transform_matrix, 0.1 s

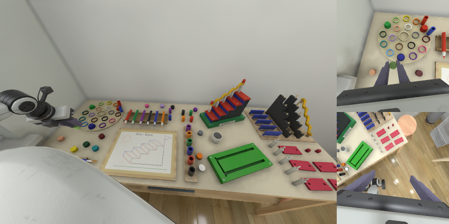R 328 -419 1107, 17 -4 -98, -26 -97 0, 128. L 245 640 832, 33 29 -90, 66 -75 0, 25. Base. Head 29 43. Camera 142 39 1275, 64 35 -68, 48 -88 0
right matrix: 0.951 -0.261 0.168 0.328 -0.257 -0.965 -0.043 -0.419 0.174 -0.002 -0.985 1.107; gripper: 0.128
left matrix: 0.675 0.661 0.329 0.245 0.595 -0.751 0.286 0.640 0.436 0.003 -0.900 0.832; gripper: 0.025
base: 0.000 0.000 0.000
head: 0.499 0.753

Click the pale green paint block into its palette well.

right matrix: 0.951 -0.261 0.168 0.329 -0.257 -0.965 -0.044 -0.419 0.173 -0.002 -0.985 1.107
left matrix: 0.673 0.662 0.329 0.287 0.596 -0.750 0.288 0.665 0.437 0.002 -0.899 0.840; gripper: 0.000
head: 0.497 0.754
